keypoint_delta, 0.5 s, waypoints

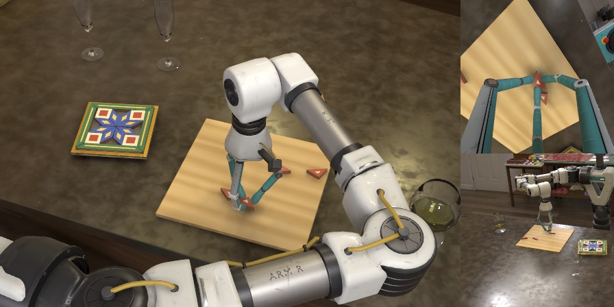R 35 966 811, 0 100 0, -100 0 -6, 16, tips 0 -13 199, 13 8 200, -12 7 199. Base. Camera 1820, 0 72 70, 100 0 0

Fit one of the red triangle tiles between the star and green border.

R446474532487500499517500498t500503499i496497499m504498499 B500500500
